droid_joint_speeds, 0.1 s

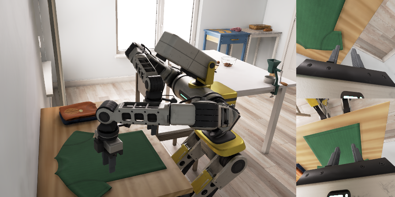R joints 127 -3 -101 95 -54 79 -90, 308 87 162, 0 -3 -100, 0 100 -3, 36. L joints 122 36 -123 77 -61 83 -133, 524 240 146, 1 -3 -100, -26 97 -3, 36. Torso joints 227. Base. Camera 659 933 710, -33 -85 -41, -94 35 3

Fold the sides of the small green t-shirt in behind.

[-0.19, -0.42, -0.12, -0.10, -0.16, -0.28, 0.25, 0.67, -0.32, -0.20, -0.02, -0.30, -0.03, -0.24, 0.29, 0.67, 0.000, 0.000, 0.000, 0.00]
